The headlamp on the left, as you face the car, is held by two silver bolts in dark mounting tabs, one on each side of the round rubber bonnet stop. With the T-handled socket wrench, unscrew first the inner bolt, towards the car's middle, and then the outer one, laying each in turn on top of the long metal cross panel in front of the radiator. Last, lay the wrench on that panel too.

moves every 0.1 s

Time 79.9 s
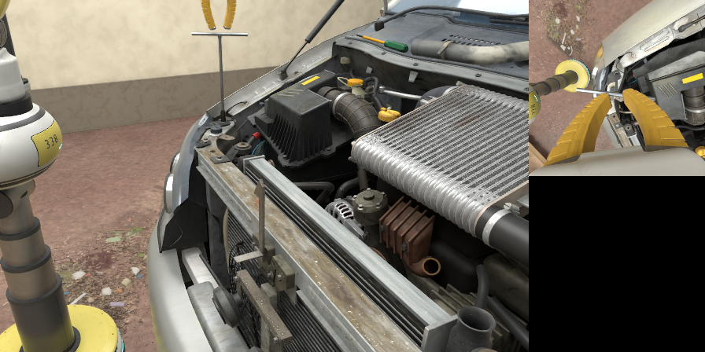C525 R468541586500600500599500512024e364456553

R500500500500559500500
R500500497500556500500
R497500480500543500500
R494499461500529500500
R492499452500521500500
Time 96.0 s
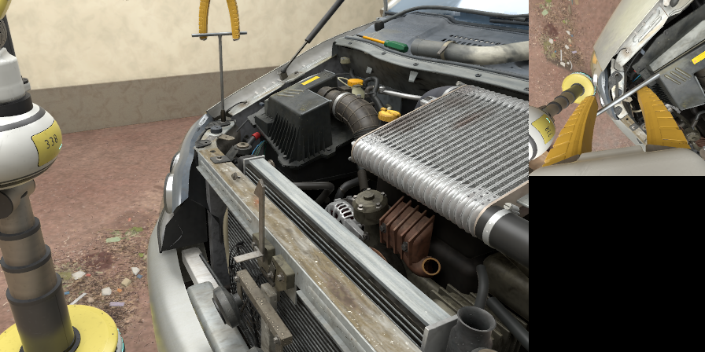C525 R468548587500600500600500504075e365457554

R500500500500443500500
R500500500500444500500
R500499500500444500500
R500499500500443500500
R500499500500444500500
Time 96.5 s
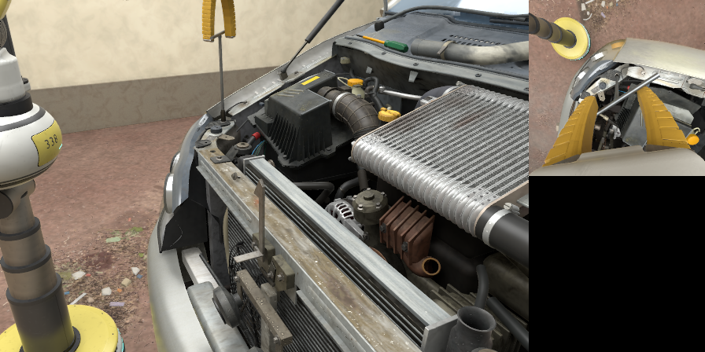C525 R468548587500600500548500587075e365457554

R500500500500443500500
R500500500500447500500
R500500500500466500500
R500500500500487500500
hold
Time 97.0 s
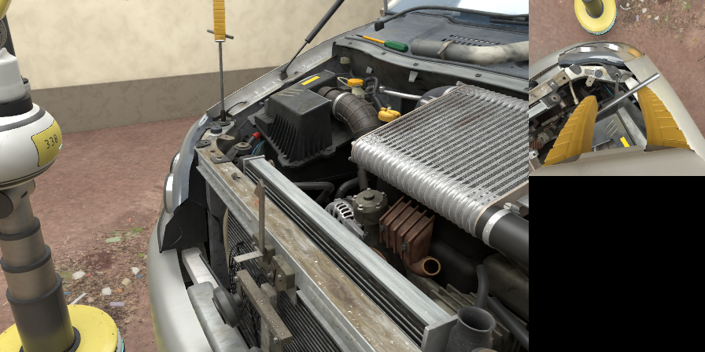C525 R468548587500600500489500599075e365457554

hold
R500500500500512500504
R500498500500523500500
R500488500500525500500
R500480500500525500500
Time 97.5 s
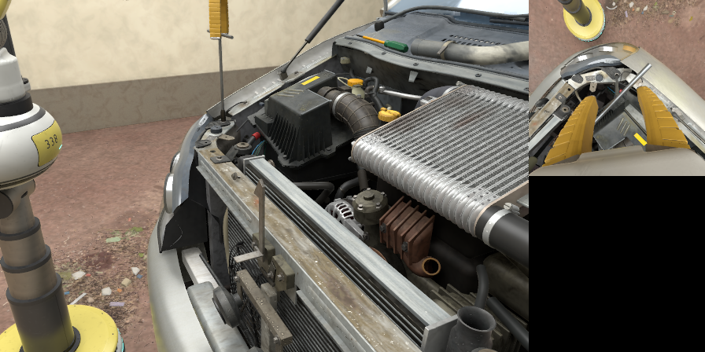C525 R468545587500600500518500598079e365457554

R500484500500535500500
R500494500500547500500
R501500500500554500500
R500501500500555500500
R500500500500555500500
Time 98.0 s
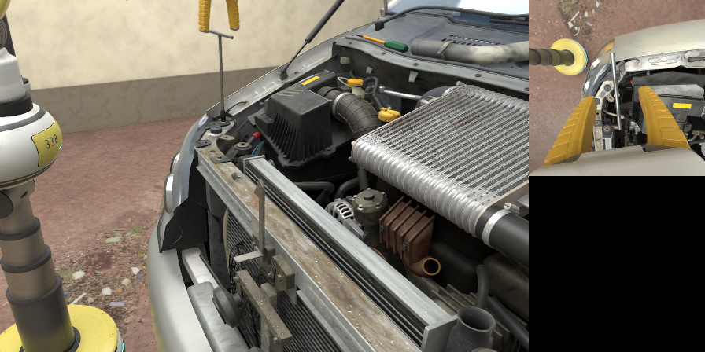C525 R468542587500600500587500549080e364456554

R500500500500557500500
R500500500500556500500
R500500500500556500500
R500500500500554500500
R500500500500554500500
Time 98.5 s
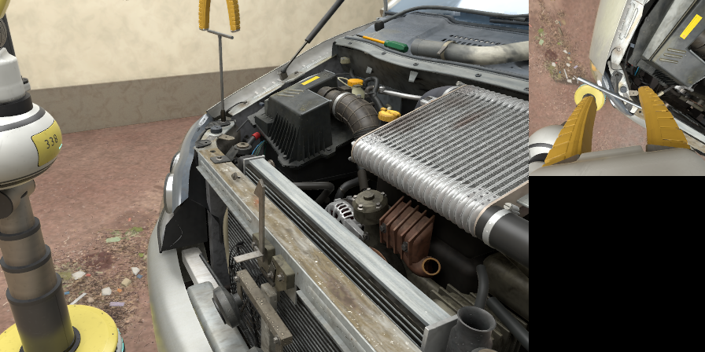C525 R468542587500600500588500453080e364456553

R500500500500555500500
R500500500500556500500
R500500500500555501500
R500500500500556501500
R500500500500557500500
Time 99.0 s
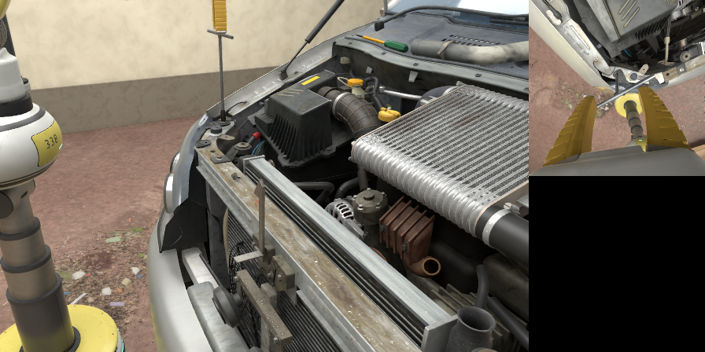C525 R468542587500600500507500400080e364456554

R500502500500553500500
R499511500500541500500
R500520500500523500460
R501516500500491500460
R500506500500461500460
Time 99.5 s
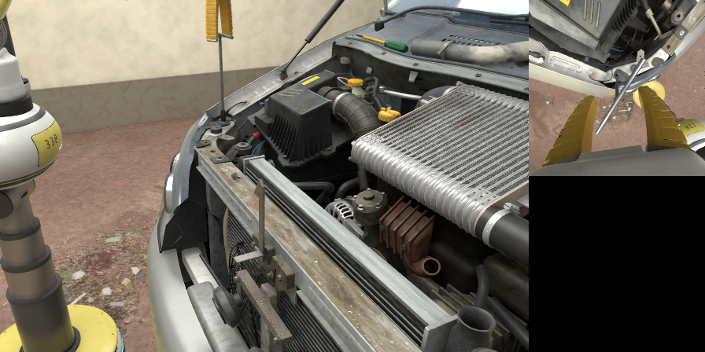C525 R468548587500600500475500403074e365457554

R499500500500446500500
R500499500500443500460
R501500500500442500471
R500500500500442500500
R499499500500443500500
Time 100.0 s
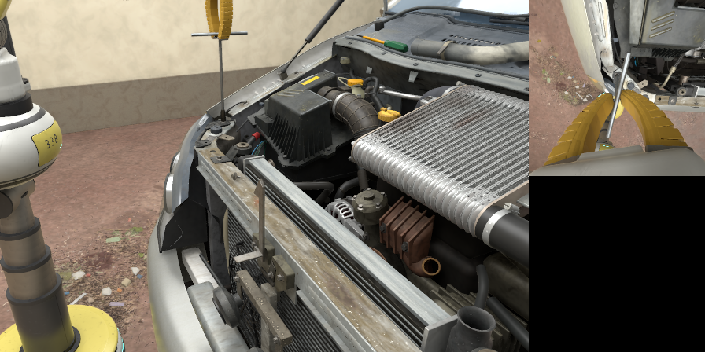C525 R468548587500600500570500428013e365457554

R499499500500443500500
R500500500500443500500
R501500500500443500500
R500500500500442500500
R500500500500442500500
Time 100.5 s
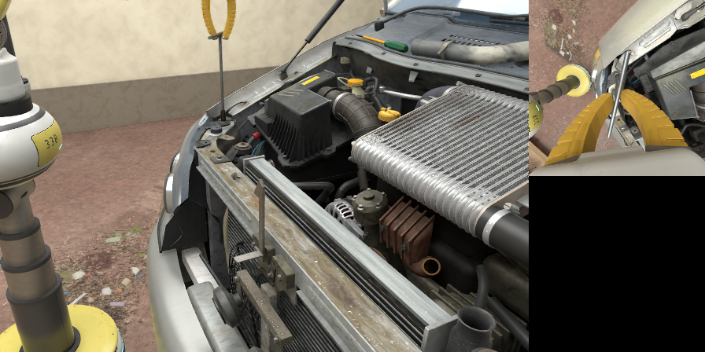C525 R468548587500600500597500523012e365457554

R500500500500442500500
R500499500500443500500
R500499500500443500500
R500500500500443500500
R500500500500442500500
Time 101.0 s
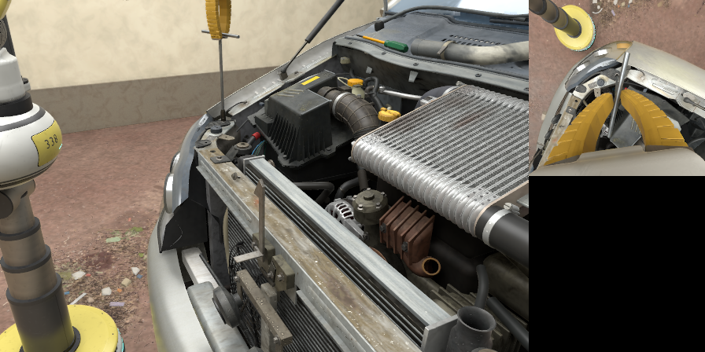C525 R468548587500600500531500595012e365457554

R500500500500447500500
R500500500500465500500
R500500500500486500500
hold
hold
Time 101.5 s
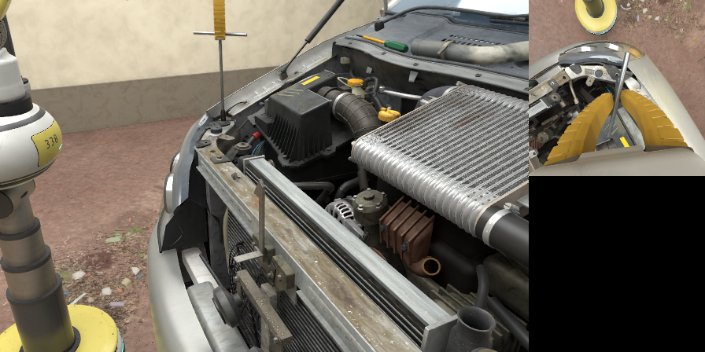C525 R468548587500600500489500599012e365457554

R500500500500512500540
R500498500500523500540
R500489500500526500540
R500480500500525500540
R499484500500535500538
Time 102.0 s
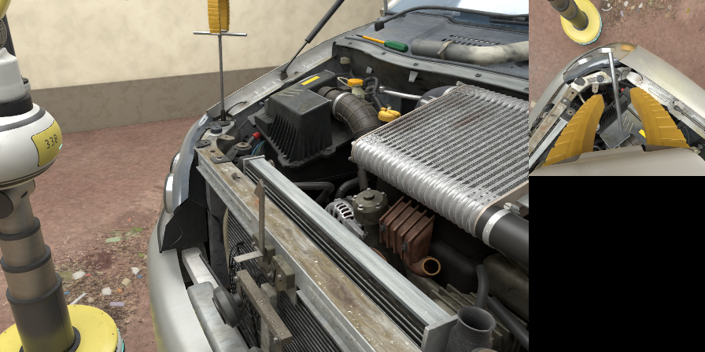C525 R468542587500600500528500596053e365457554

R500494500500548500500
R501500500500556500500
R501501500500557500500
R500500500500558499500
R499500500500558500500
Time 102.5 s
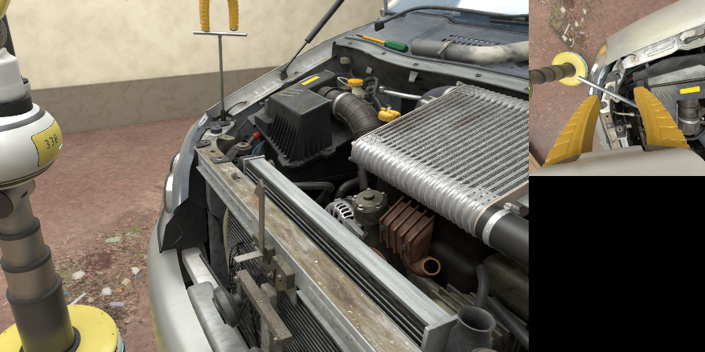C525 R468542587500600500596500528065e364456554

R499500500500556500500
R500500500500557500500
R500500500500558500500
R500500500500557500500
R500500500500557500500
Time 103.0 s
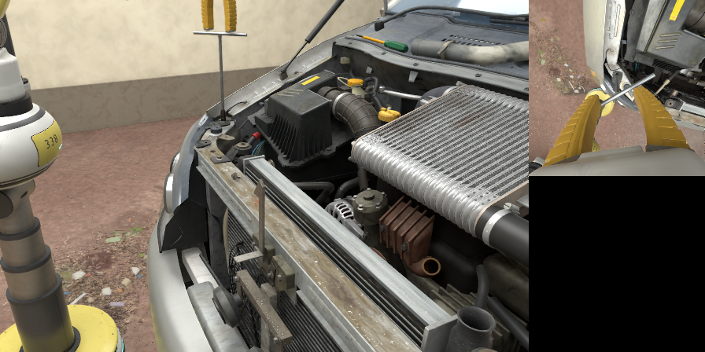C525 R468542587500600500573500432065e364456554

R500500500500557500500
R500500500500557500500
R500500500500557500500
R500500500500557500500
R500500500500558500500
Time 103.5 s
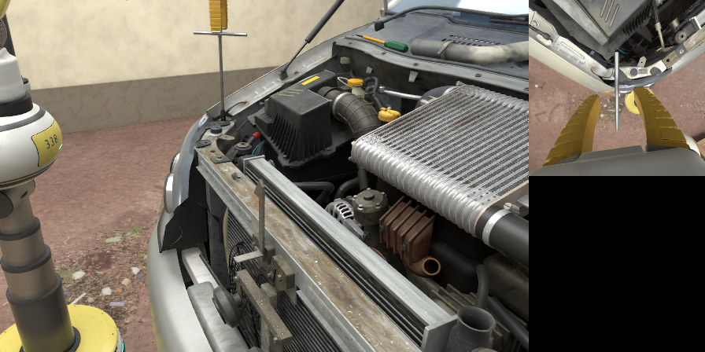C525 R468542587500600500480500402065e364456554

R500500500500557500500
R500500500500558500500
R500500500500557500500
R500500500500557500500
R500500500500558500500
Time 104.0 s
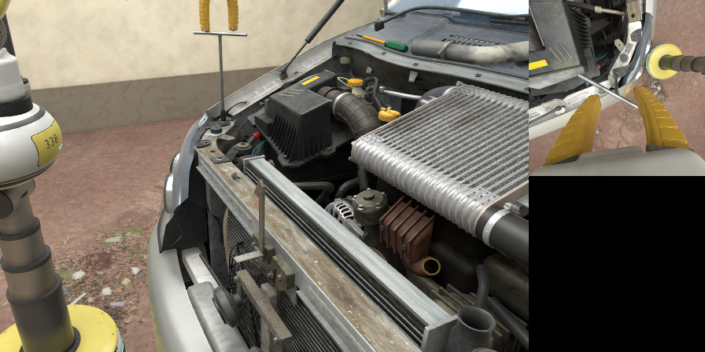C525 R468542587499600500405499468065e364456554

R500500500500557499500
R500500500500556499500
R500500500500558500500
R500500500500557500500
R501502500500555500500
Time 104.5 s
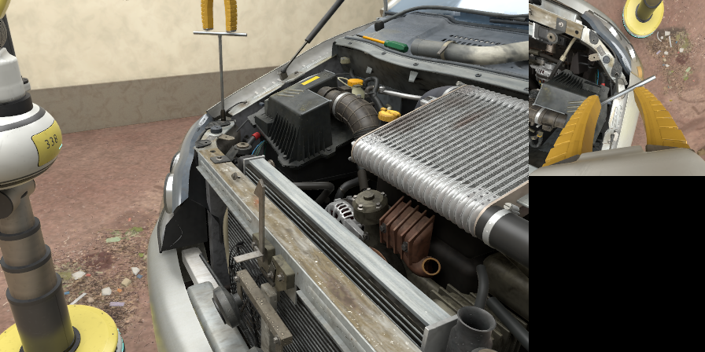C525 R468542587500600500423500564065e364456554

R500511500500542500500
R500519500500524500460
R500516500500491500460
R500507500500460500460
R499500500500444500500
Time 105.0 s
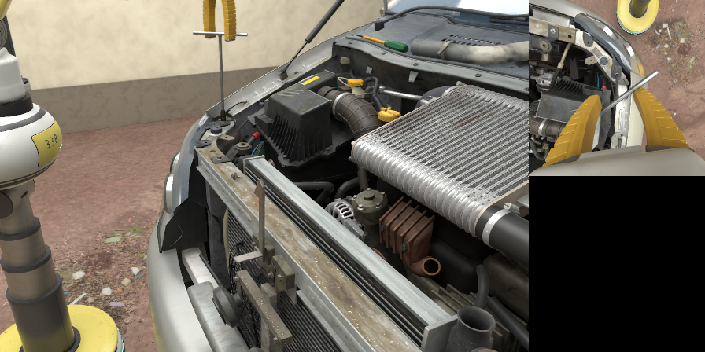C525 R468548587500600500419500558053e365457554

R500499500500443500460
R501500500500442500470
R500500500500442500500
R499500500500442500500
R499499500500443500497
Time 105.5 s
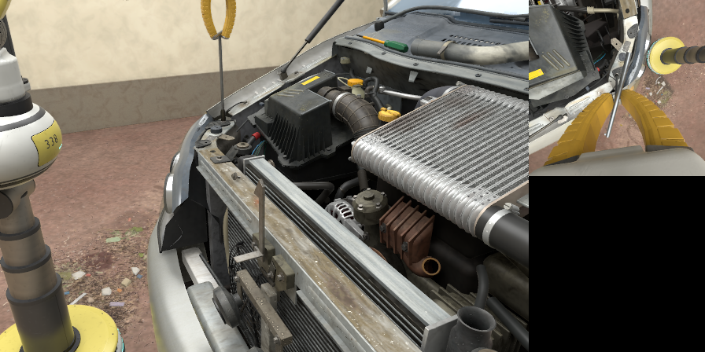C525 R467548587500600500409500459011e365457554

R500499500500443500500
R501500500500442501500
R500500500500441501500
R500500500500444500500
R500500500500463500500
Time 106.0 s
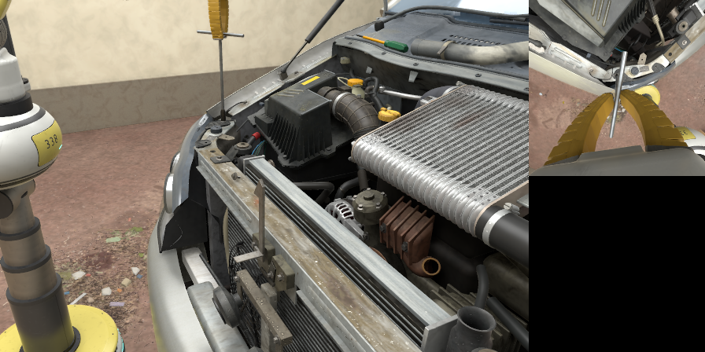C525 R468548587500600500486500401011e365457554

R500500500500486500500
hold
hold
R500500500500477500500
R500500500500454500500
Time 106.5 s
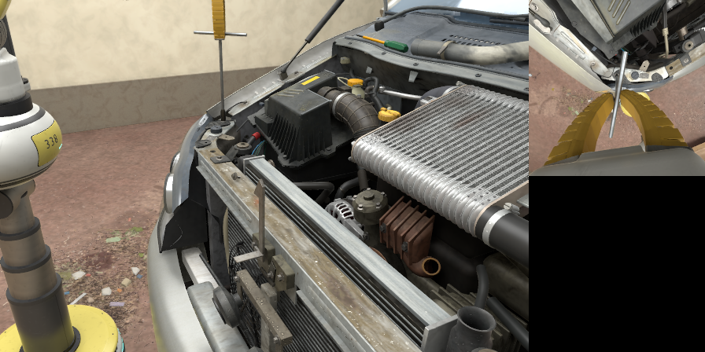C525 R468548587500600500513500401011e365457554

R500500500500443500500
R500500500500443500500
R500500500500443500500
R500499500500443500500
R500499500500442500500
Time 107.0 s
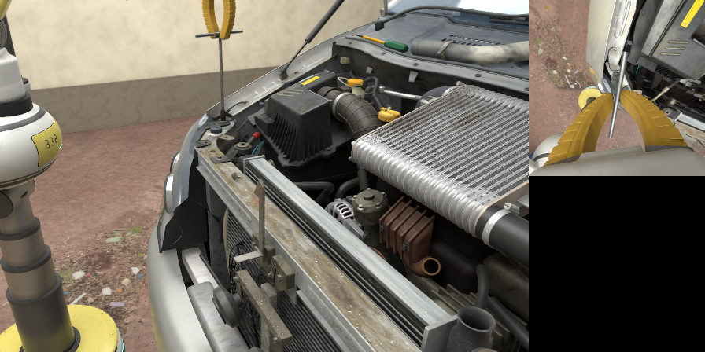C525 R468548587500600500591500459011e365457554

R500500500500442500500
R500500500500441500500
R500500500500441500500
R500500500499441500500
R500500500500442500500
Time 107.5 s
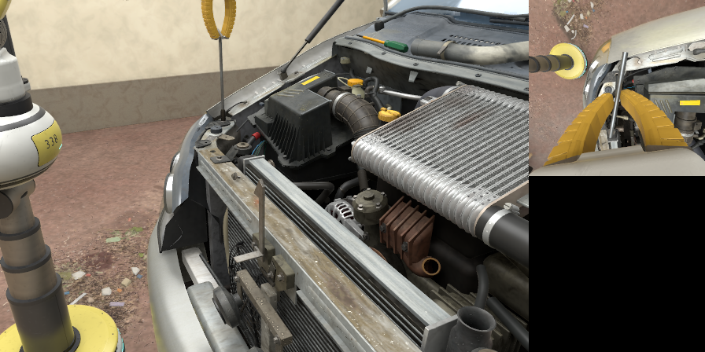C525 R468548587500600500581500559011e365457554

R500499500500443500500
R500499500500443500500
R500500500500442500500
R500500500500445500500
R500500500500464500500
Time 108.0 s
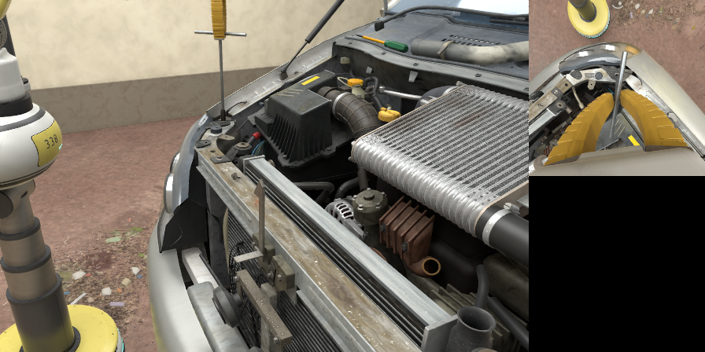C525 R468548587500600500496500600011e365457554

R500500500500485500500
hold
hold
R500500500500512500540
R500498500500523500540
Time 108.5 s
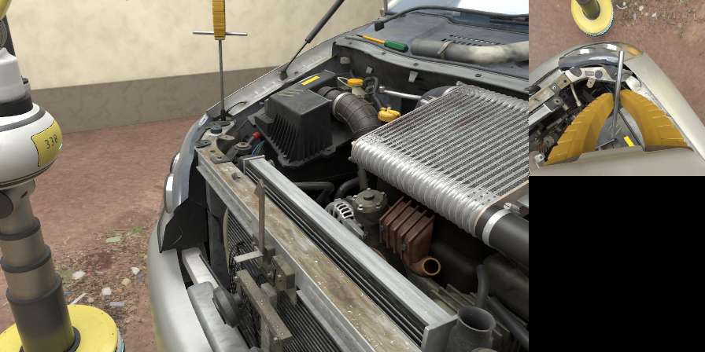C525 R468548587500600500501500600011e365457554

R500488500500525500540
R500480500500525500540
R499485500500535500540
R499494500500548500537
R500500500500555499500
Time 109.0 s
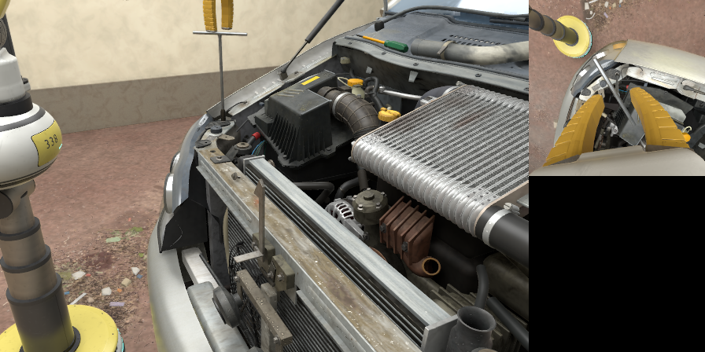C525 R468542587500600500562500579055e364456554

R501500500500558499500
R500500500500558500500
R500500500500557500500
R500500500500558500500
R500500500500558500500
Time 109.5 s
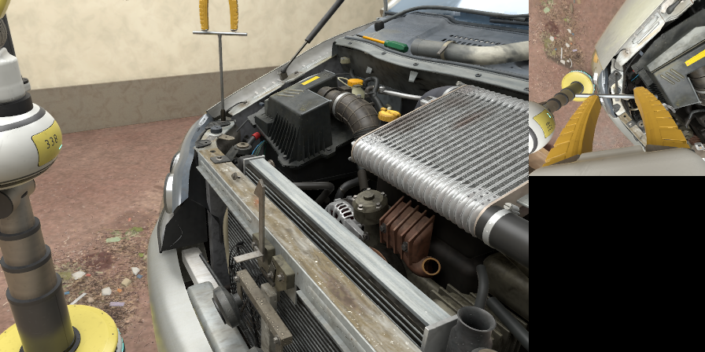C525 R468542587500600500599500486064e364456554

R500500500500557500500
R500500500500557500500
R500500500500557500500
R500500500500557500500
R500500500500557500500
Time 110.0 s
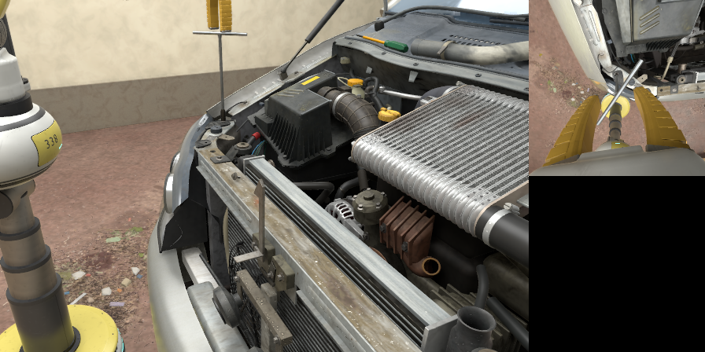C525 R468542587500600499539499408064e364456554

R500500500501557500500
R500500500501556500500
R500500500500558500500
R500500500500557500500
R500500500500557500500
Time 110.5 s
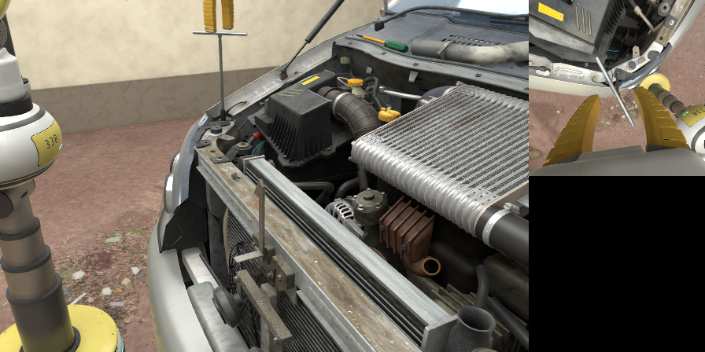C525 R468542587500600500442500419064e364456554

R500500500500557500500
R500500500500558500500
R500500500500557500500
R500500500500556500500
R500500500500557500500
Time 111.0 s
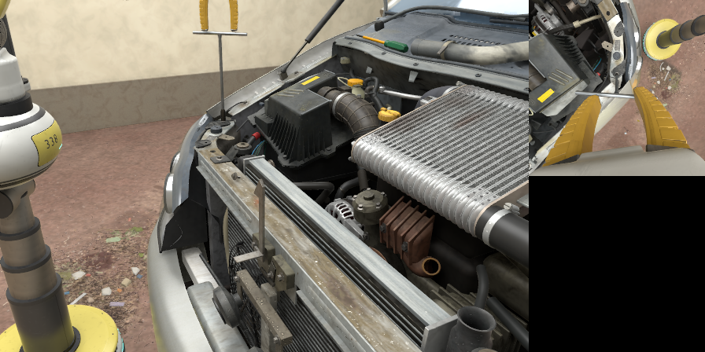C525 R468542587500600500400500508064e364456554

R500500500500557500500
R500500500500557500500
R500502500500555500500
R500511500499544500500
R500520500499524500460
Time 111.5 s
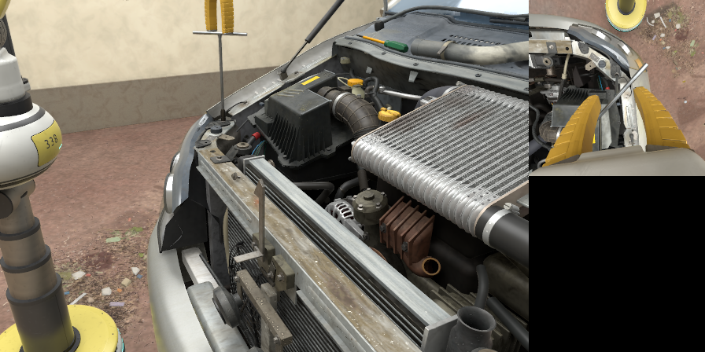C525 R468545587500600500444500583064e365456554

R500516500500491500460
R500506500500460500460
R500500500500445500500
R500500500500443500500
R500500500500442500461
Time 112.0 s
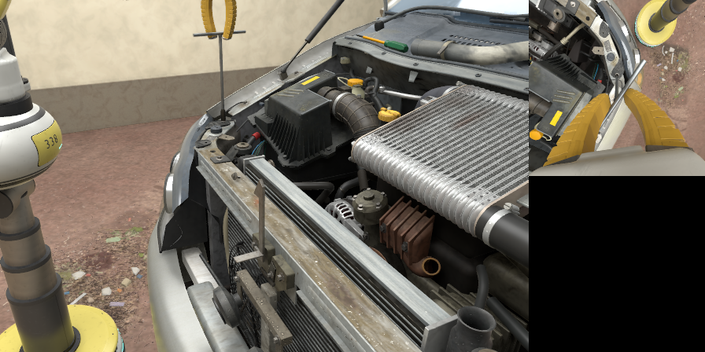C525 R468548587500600500402500521017e365457554

R500499500500442500500
R500499500500442500500
R500499500500442500500
R500500500500441501497
R500500500500441501500
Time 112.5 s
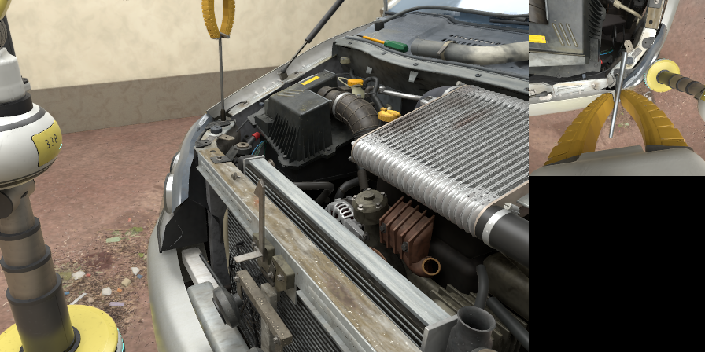C525 R468547587500600500433500426011e365457554

R500500500500441500500
R500500500500444500500
R500500500500463500500
R500500500500486500500
R500500500500498500500
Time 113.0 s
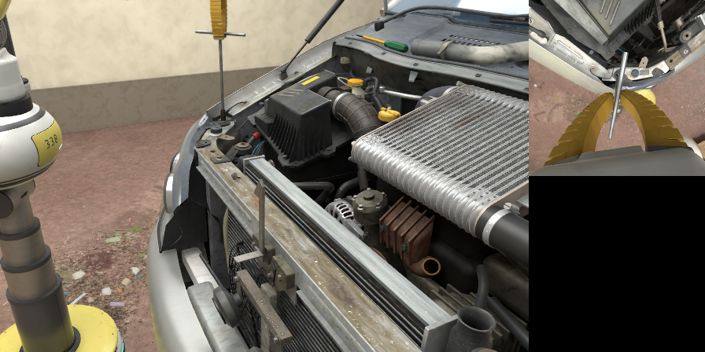C525 R468547587500600500490500400011e365457554

hold
hold
R500500500500477500500
R500500500500454500500
R500500500500443500500
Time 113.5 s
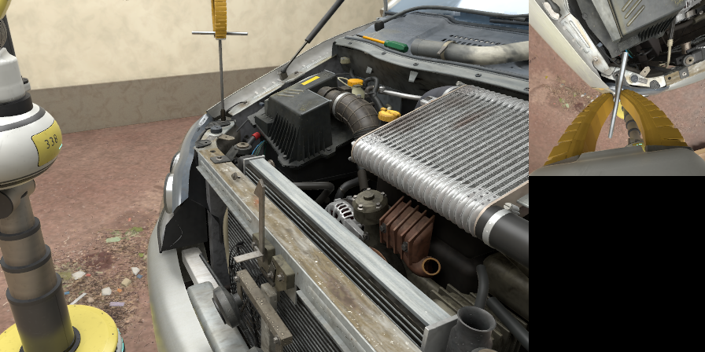C525 R468547587500600500532500405011e365457554

R500500500500442500500
R500500500500442500500
R500500500500442500500
R500499500499441500500
R500499500499443500500
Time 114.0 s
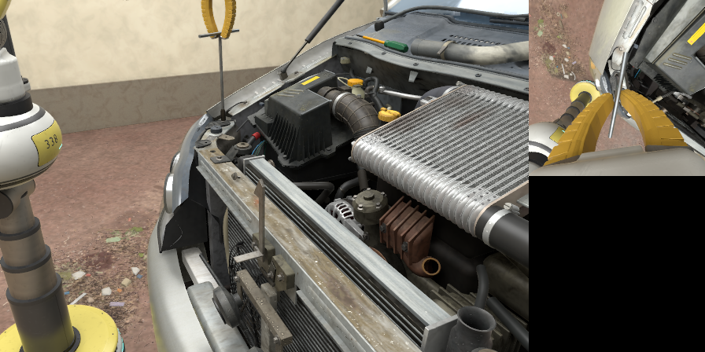C525 R468547587500600500598500480011e365457554

R500500500500443500500
R500500500500442500500
R500500500500442500500
R500500500500442500500
R500500500500442500500
